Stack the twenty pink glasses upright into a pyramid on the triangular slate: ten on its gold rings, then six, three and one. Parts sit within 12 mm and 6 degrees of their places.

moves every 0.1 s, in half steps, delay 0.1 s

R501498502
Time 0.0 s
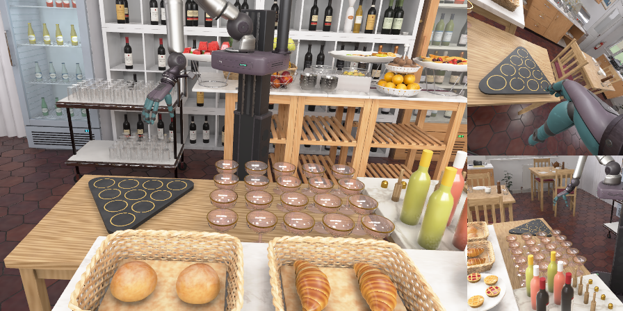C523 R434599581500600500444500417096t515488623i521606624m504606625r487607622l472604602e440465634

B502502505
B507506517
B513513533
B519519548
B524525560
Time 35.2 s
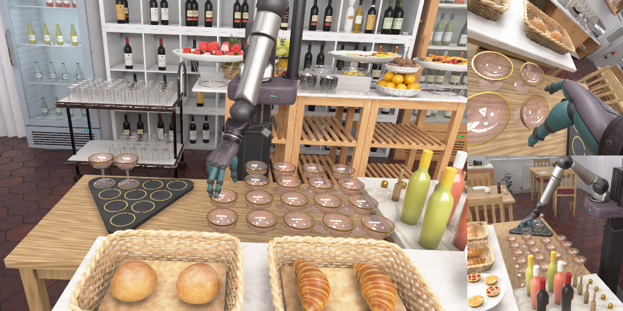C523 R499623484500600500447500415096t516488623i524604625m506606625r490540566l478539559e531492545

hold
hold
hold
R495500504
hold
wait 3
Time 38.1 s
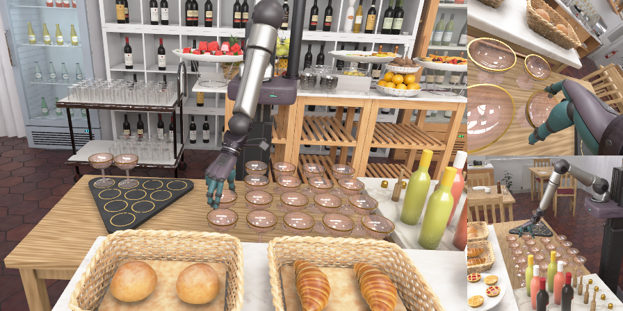C523 R498633484500600500447500415090t515491624i524601626m506592625r490540566l478539559e528501540

Rt500505502i500501500m500499500
Rt500514503i500498501m500496500r500500498l501501499
Rt500523504i500494502m500493500r500500497l501501497
R496498501t500522503i500492502m500490499
R489488504m500488499r500500497l501500498
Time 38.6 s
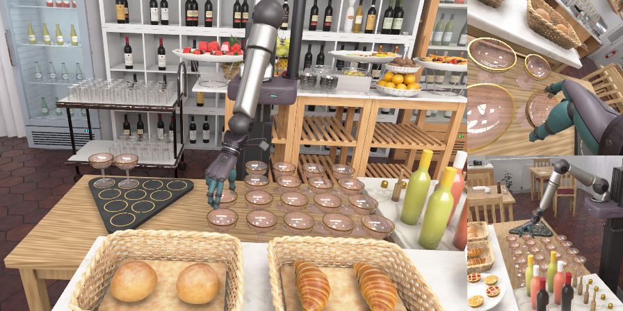C523 R498633484500600500447500415086t515495625i524600626m506591626r490540564l479540557e528501540

R477478508i499492502r500500497l500500498
R457466515500504500500l500500498
R434462523500508500500r500500497l500500498
R407462532500514500500
R388464539500518500500i499492502r500501497l500501498
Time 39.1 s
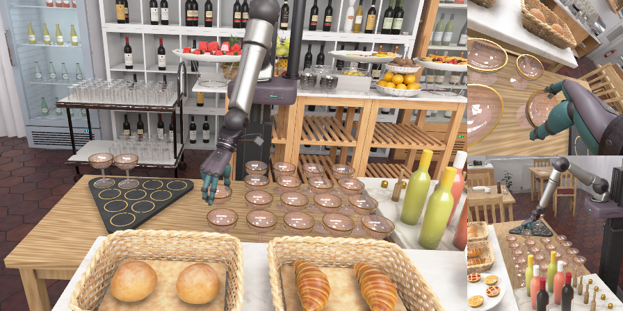C523 R493629486500600500446500416084t515496625i524600626m506591626r491540560l479540554e524497542

R377466543500524500500
R370470545500526500500
R368474546500528500500r499501499l500501499
R366476546500530500500
R364478547500530500500
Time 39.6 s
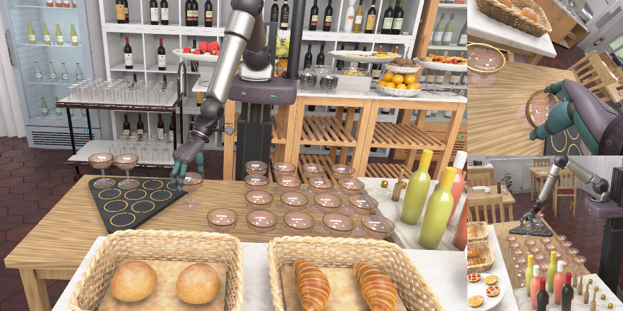C523 R466622495500600500432500427084t515496625i524600626m506591626r490541557l478541552e508492547

R363480545500532500500t500517503r500501499
R365482543500532500500
R365484543500532500500
R364486541499532503500
R365488543499532503500
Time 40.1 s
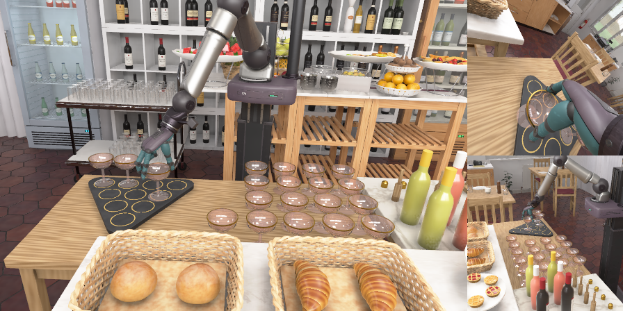C523 R441619503501600500419501442087t515493625i524599626m506591626r490542556l478542551e500493549

R368490548501530502500
R370492551500528500500
R372500553500526500500
R379506553500524500500
R394514547500520500500
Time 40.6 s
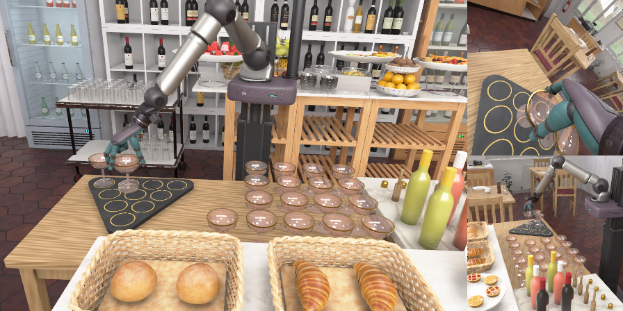C523 R411618513500600500408500462087t515493625i524599626m506591626r490542556l478542551e487501551

R412518539499514503500
R440524527499508503500
R462524518
R482518508500502500500
hold
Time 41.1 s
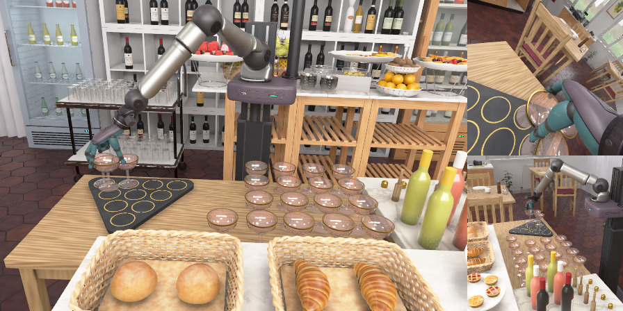C523 R396623520500600500405500469087t515493625i524599626m506591626r490542556l478542551e479508552

hold
hold
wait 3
R505498502
hold
R504496501
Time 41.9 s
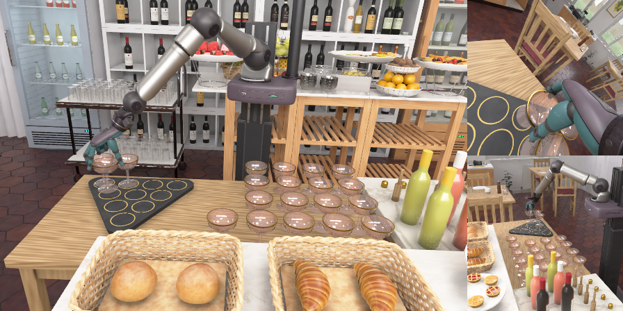C523 R396624520500600500405500470087t515493625i524599626m506591626r490542556l478542551e479508552

hold
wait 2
R501506502
R501514502498500501500
R501522502
R501522502
